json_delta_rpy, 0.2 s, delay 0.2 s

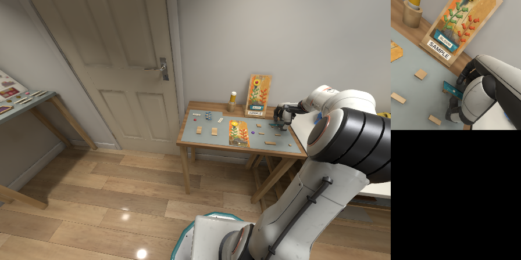R 675 -258 14, 0 0 -100, 100 4 0, 24, tips 23 35 155, 24 98 156, 8 62 106, -14 57 94, -30 55 85. Base. Camera 24 165 536, 72 9 -69, 12 -99 0

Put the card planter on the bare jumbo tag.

{"arm": {"position": {"x": 6.1, "y": -0.5, "z": -2.7}}}
